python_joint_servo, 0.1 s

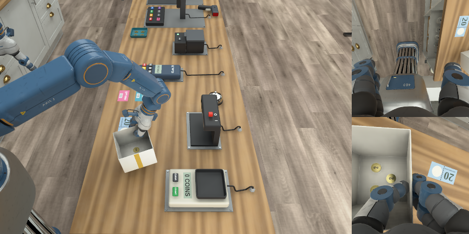R joints 50 53 -7 73 10 60 -75, 359 -508 139, -1 45 -90, 96 25 11, 0, tips 0 -12 115, 15 7 119, -15 7 119. L joints -42 43 -11 91 -11 58 130, 441 -78 384, 0 0 -100, 0 -100 0, 115, tips 0 72 116, 15 -71 117, -15 -71 117. Torso joints 436. Camera -382 -671 964, 70 1 -71, 0 -100 0
right.servo_j([0.873, 0.932, -0.114, 1.266, 0.170, 1.051, -1.316])
right.gripper.move(0.000)
right.move_thumb(0.000, -0.012, 0.115)
right.move_index(0.015, 0.007, 0.119)
right.move_middle(-0.015, 0.007, 0.119)
left.servo_j([-0.736, 0.745, -0.193, 1.590, -0.188, 1.020, 2.266])
left.gripper.move(0.115)
left.move_thumb(0.000, 0.072, 0.116)
left.move_index(0.015, -0.071, 0.117)
left.move_middle(-0.015, -0.071, 0.117)
torso.move(0.436)

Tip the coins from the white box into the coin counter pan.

right.servo_j([0.861, 0.825, -0.148, 1.389, 0.154, 0.885, -1.296])
right.move_thumb(0.000, 0.003, 0.104)
right.move_index(0.015, -0.006, 0.112)
right.move_middle(-0.015, -0.006, 0.112)
left.servo_j([-0.736, 0.747, -0.193, 1.588, -0.188, 1.020, 2.267])
